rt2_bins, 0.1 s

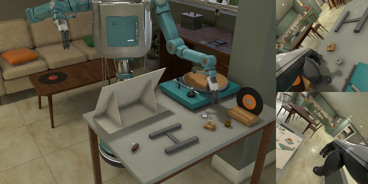R 437 -293 430, 17 4 -98, 95 25 18, 44, tips 15 17 124, 21 77 125, 4 77 125. L 478 502 97, -6 4 -100, -98 -20 5, 53, tips 15 -12 124, 21 -81 126, 4 -81 125. Base. Camera 1860 20 904, -88 4 -47, 5 100 -1

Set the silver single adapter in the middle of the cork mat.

0 128 128 128 128 128 128 137 128 128 128 128 128 128 128 128 128 134 124 123 126 125 145 112 128 128 128 128 128 128 128 128 128 128 128 128
